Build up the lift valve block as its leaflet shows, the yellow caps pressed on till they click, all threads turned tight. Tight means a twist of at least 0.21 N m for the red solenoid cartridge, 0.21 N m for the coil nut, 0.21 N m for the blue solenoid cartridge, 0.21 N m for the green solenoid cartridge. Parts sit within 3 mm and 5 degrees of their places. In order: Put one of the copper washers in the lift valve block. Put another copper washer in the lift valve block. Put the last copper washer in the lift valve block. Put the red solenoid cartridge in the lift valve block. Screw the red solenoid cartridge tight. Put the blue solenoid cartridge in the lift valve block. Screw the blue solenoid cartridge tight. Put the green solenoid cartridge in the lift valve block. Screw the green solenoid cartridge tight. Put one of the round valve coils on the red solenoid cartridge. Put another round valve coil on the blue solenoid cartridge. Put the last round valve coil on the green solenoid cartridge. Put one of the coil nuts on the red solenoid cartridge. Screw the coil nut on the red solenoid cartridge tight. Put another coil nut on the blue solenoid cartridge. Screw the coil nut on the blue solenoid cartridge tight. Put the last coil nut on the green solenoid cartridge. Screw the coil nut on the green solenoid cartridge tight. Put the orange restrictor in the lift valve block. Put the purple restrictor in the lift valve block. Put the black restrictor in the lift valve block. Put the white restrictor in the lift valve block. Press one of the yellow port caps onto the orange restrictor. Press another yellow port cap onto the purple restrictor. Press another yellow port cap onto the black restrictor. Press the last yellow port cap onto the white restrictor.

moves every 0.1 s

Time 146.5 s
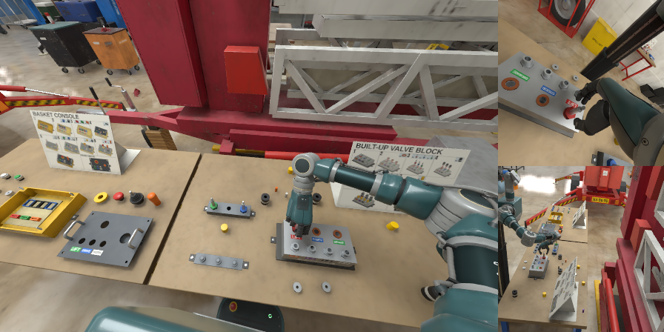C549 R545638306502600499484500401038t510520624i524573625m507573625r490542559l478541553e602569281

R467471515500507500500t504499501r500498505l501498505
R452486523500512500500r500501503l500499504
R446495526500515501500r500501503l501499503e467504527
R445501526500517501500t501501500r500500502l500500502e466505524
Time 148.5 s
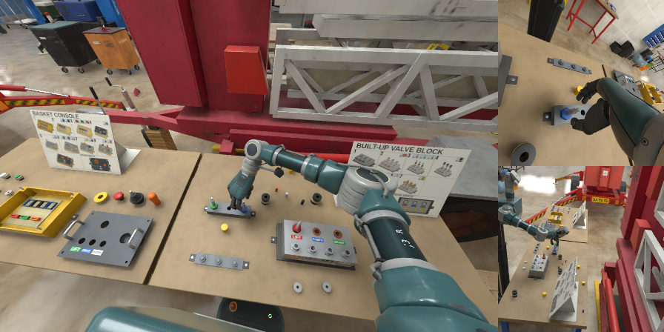C549 R496648329499600501440500420039t515520625i524573625m507574625r490540566l478539560e567579300

R498534499
R498529500
R498522499500500500500
R499516499t500503500i500498500m500497500
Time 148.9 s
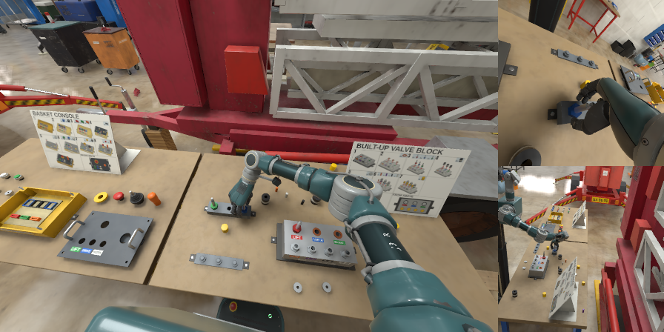C549 R496659330499600500440500420039t515520625i524573625m507574625r490540566l478539560e563585299

R499509499t500506500i500496500m500495500
R499504499i500496500m500495500
Rt500505500i500496500m500495500
Rt500505500i500496500m500495500
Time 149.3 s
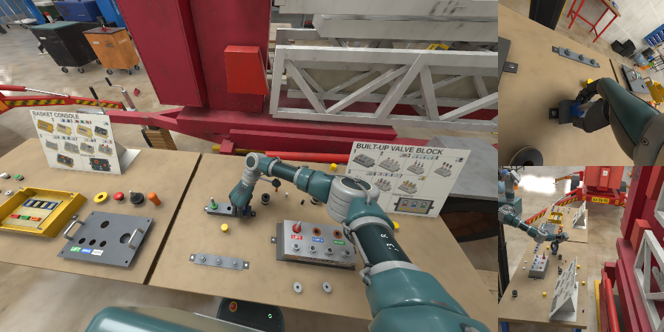C549 R496661330500600500439500420028t515525625i524568625m507567625r490540566l478539560e562586299

Rt500500499i500496500m500495500
Ri500496500m500499500
Rt500502500i500501500
Rt501511498i500498499m500497498r500500499l500500499
Rt502518496i499495498m499493497r500500497l501500497
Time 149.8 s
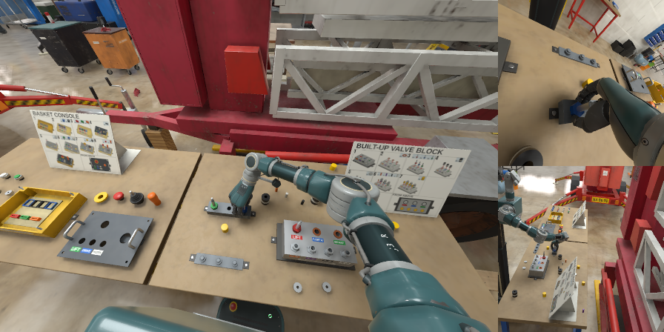C549 R496661330499600500439500420025t515526624i524566625m507566625r490540565l478539559e562586299

Rt502522493i499491497m499490496
R499498499t502520494r500500497l501501497
R499492499i499491498r500500497
R499483499r500500497l500500498
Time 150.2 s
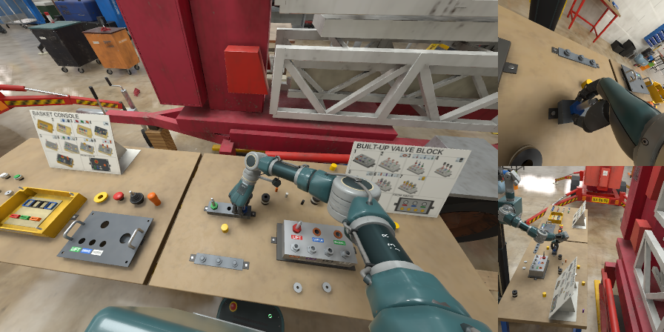C549 R496659330499600500440500420022t515529624i524566625m506564624r490540561l479540556e563585299

R499473498i498490498r500500497l500500498e507485504
R503467499e511481504
R520467503500503499500i498489497r500501497l500501498
R539470505500506500500
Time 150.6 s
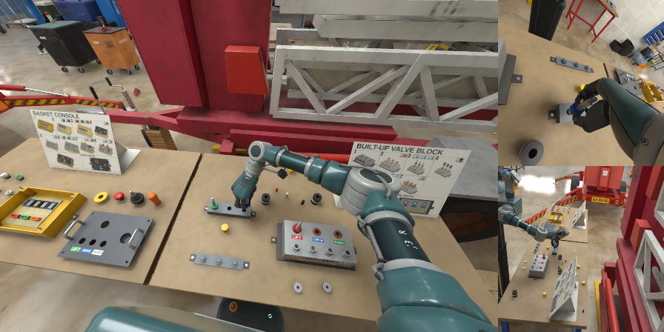C549 R502646331500600501437501422021t515529624i524566626m506564624r490540558l479541553e570579300

R551475504500508500500
R555480500499510500500r499501499l500501498e544486482
R555483495499511500500e545486477
R554483491500511500500e545488472
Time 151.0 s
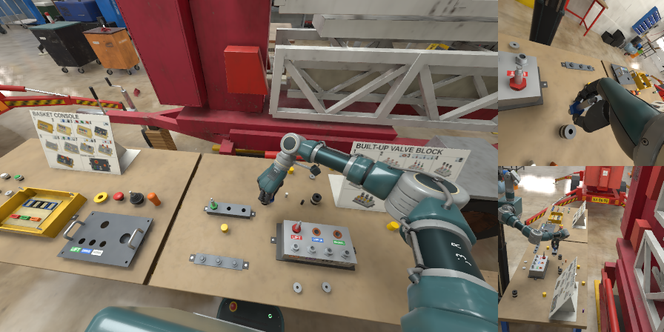C549 R525638330499600501426500432021t515529624i524566625m506564624r490541557l478542551e589573291

R552485484500511499500r500502499e544489467
R551486478499512499500e543490461
R549488472499512500500e541491456
R546491467500511500500e538491452
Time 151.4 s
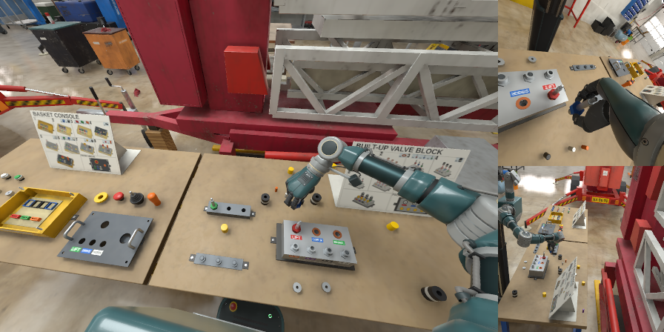C549 R547632321500600500416500446021t515529624i524566625m506564624r490543556l478542551e608568275

R542496462500510500500e534493448
R537502460499509500500e528493449
R528512466499507500500
R518520475499505499500
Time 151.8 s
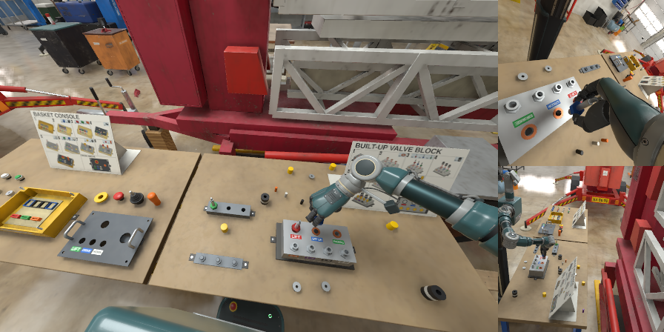C548 R562635306500600500410500457021t515529624i524566625m506564624r490543556l478542551e620565255

R509521487499503499500
R502518496t502517495i498488496m501493498
R499510499
hold
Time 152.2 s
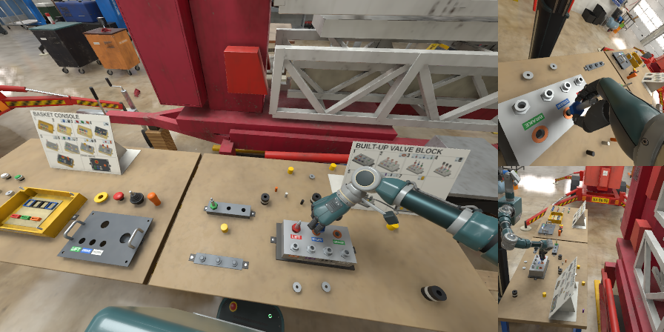C549 R563641304500600500409500459021t514528624i524565625m507564625r490543556l478542551e621567251

hold
hold
R499499499
R500500500500500501500
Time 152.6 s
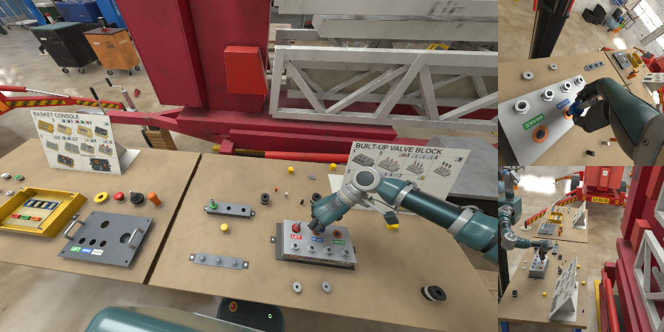C549 R564641304500600500409500459021t514528624i524565625m507564625r490543556l478542551e621567251

R500501502498500503500
R500502503498500503500
R499504502
R499505499
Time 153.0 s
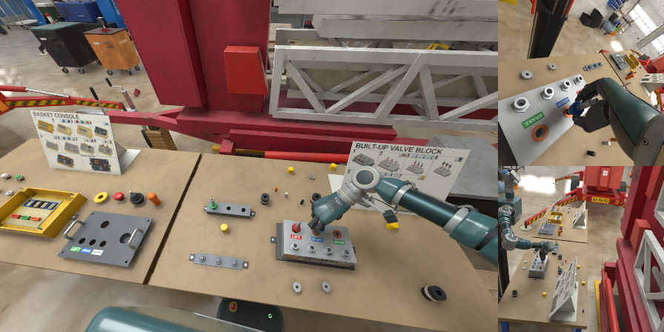C549 R564643305497600498409496459021t514528624i524565625m507564625r490543556l478542551e620568252

R498505498
R499504499
R499505500
R499505500
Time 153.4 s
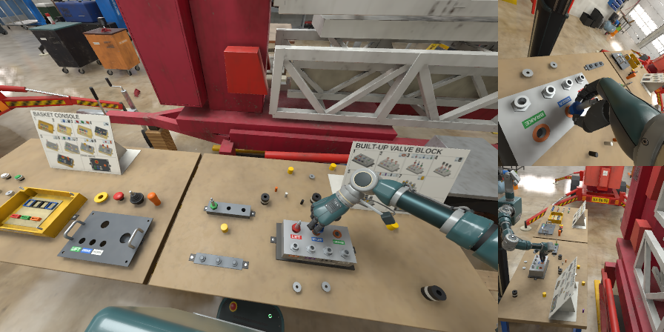C549 R564645305497600498409496459021t514528624i524565625m507564625r490543556l478542551e620569252

R498505499
R499505499t504518495i497489496
R499505499
R499505499
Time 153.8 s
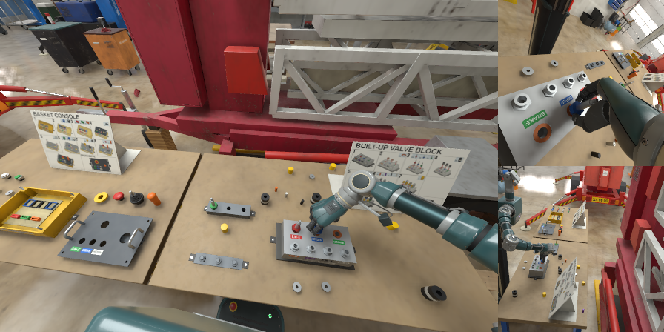C549 R564648305497600498409496459021t515528624i523566625m507563625r490543556l478542551e619571253

R499505499
R499504499
R499504499
R499503499
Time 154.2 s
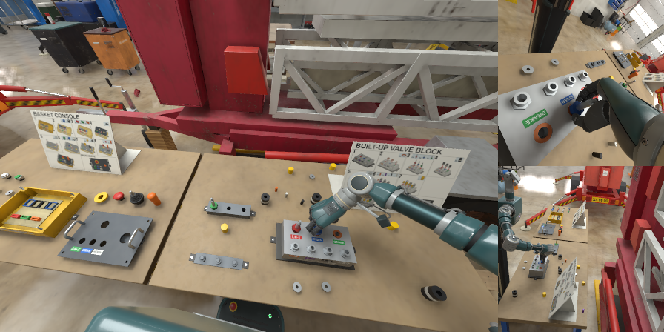C549 R564650305497600498409496459021t516528624i523566625m507563625r490543556l478542551e619572253

R499499499
hold
Rt502518495
hold
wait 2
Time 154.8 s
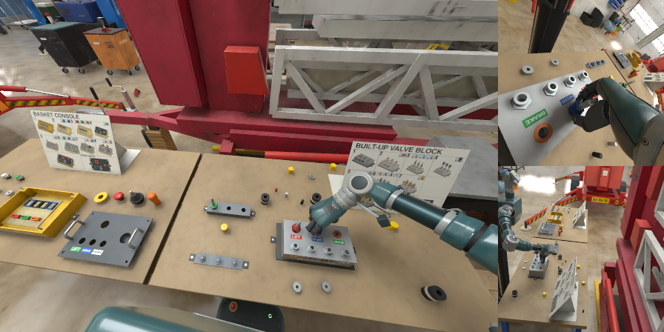C549 R564649305497600498409496459021t515529624i523566625m507563625r490543556l478542551e619572253

R500499499499517500500t502520494i499487496m499492497
R500499499499534500500t502521493i498486496
R500499498500541500500
R500499498501541500500i498486496
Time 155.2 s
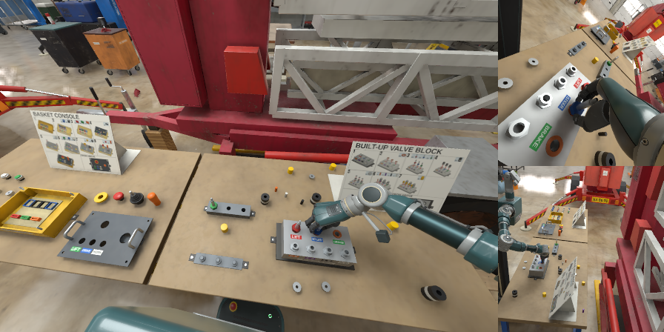C549 R564649305497600498400497505020t513529624i523566625m506563625r490543556l478542551e622570244

R500499499501541500500
R500500499500540500500t504519494i498487496e506487475
R500499499500536500500t504517495i498487496m500494497
R499499499500531500500t504516495i498488496
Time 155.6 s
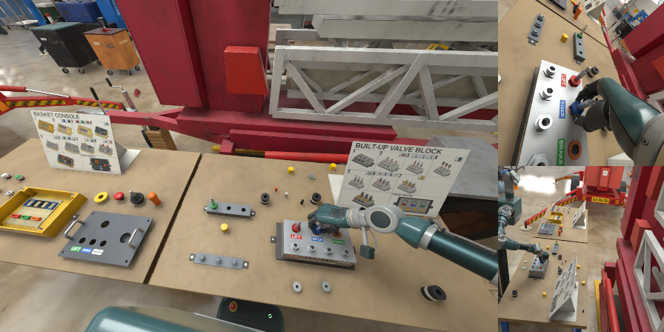C548 R565649305497600500418498557020t514529624i524566625m506563625r490543556l478542551e625565233

R499499498501526501500m501495498
R498499499501516501500
R498499499m500495498
hold
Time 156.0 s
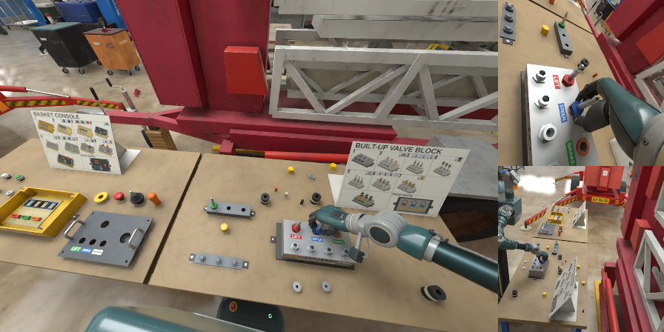C549 R565649305497600501430497571021t514529624i524566625m506563625r490543556l478542551e626564229

Rt504518495i498487496m500494498
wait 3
R497498499
Rt504517495i498488496
Rm500495498
Rt504516495
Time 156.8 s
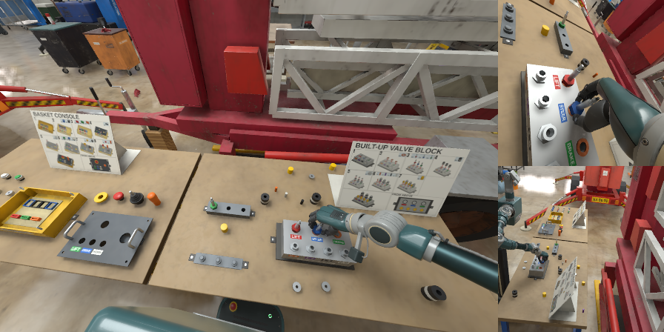C549 R564649305497600501430497571021t514529624i524566625m506563625r490543556l478542551e625564229

hold
R497499499500494500500t502508498i499494498m500498499
R497499499500483499500t500501500i500501500m500500501
R498499499500476499500t500499500m500501500
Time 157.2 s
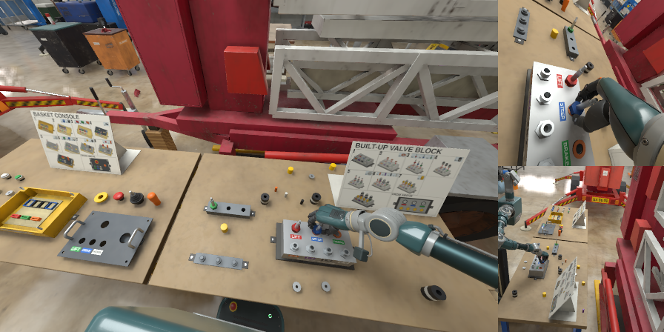C549 R564649305497600501419498559023t514527624i524567625m506563626r490543556l478542551e625564231

R498500499500473500500t500499500i500501500m500502500
R497500500500467500500t500498500i500502500m500503500
R497500500500456500500t500498500i500503500m500503500
R497500499500449500500t500494500i500506500m500508500r500499504l500499503
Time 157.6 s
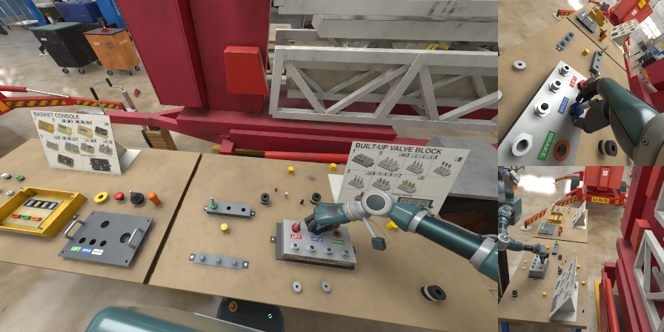C548 R564649305497600499400497507030t514524624i524570625m506567625r490543556l478542551e624568240

R498499499500446500500t501494500i500504501m500508500
R499499498500446500500m500505500r500498507l501498506
R499500499500446499500t501499500m500501500l500499503
R499500499500446499500t500501500r500501503l500500503
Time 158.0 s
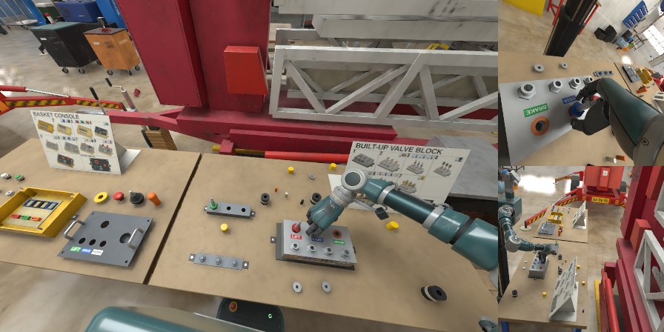C549 R563649304497600497425495434039t515519624i524573626m506573625r490541563l478540556e617574257

R499500499500446498500r500500502l500500502e479498542
R499500499501446498500r500500502
R500500500501446498500r500499502e479496534
R500501499500446498500t500505500i500493500m500495500l501499502
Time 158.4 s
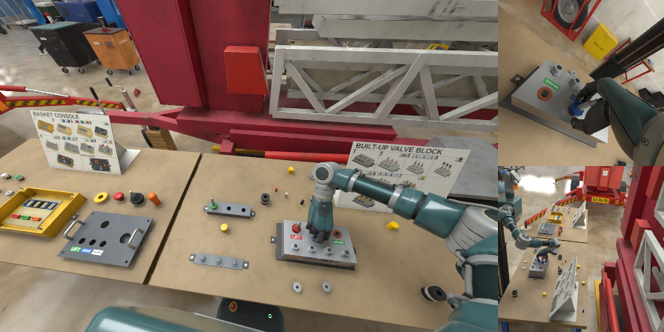C549 R564649304500600496496496400038t515521624i524573626m506573625r490541566l478540558e609573272

R500500500500446498500e483492525
R499500500501458499500t500505500i500493499m500495500
R499499500501479499500t500504500i500497499m500495500
Rt500504500m500496500e498496504
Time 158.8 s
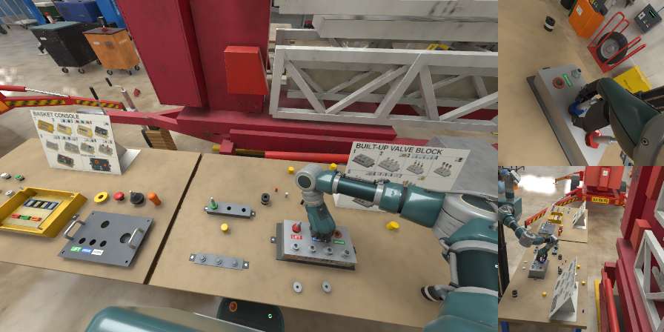C549 R564649304501600496543496410027t515525625i524568626m506566626r490540566l479539560e604571279

Rt500504499i499495499m500498499
Rt502515496i498490498m500494497r500500498l500500498
Rt503525492i498485496m500489495r500500497l501500497
R499500500500512500500t503527491i498483495m499488495r500500497
